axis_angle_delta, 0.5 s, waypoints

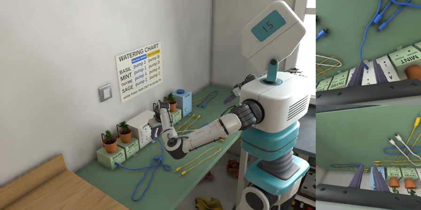R 476 -230 174, 67 0 -74, 0 100 0, 32. L 591 303 84, 41 -4 -91, 10 99 0, 31. Base. Camera -502 1090 955, 72 -54 -44, -62 -78 -6

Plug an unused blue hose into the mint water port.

right position: 0.0 0.0 0.0; rotation: -0.65 -0.01 -0.76 0.1
left position: -6.6 5.9 -1.4; rotation: 0.01 0.01 -1.00 38.3
base: 0.0 0.0 0.0
